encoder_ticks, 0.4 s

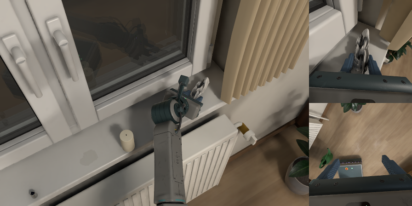R joints 48 0 68 0 -116 0, 725 -239 29, 0 0 -100, 0 -100 0, 110. L joints 46 24 50 -129 55 -43, 859 455 21, 76 -27 -59, -33 -94 1, 35. Torso joints 841. Camera 229 412 916, 53 15 -83, 25 -97 -2
2593,2048,2821,2047,732,2048,110,2567,2325,2622,584,2672,1557,35,841

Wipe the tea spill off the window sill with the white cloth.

2593,2048,2821,2047,732,2047,110,2567,2325,2622,584,2674,1557,96,841
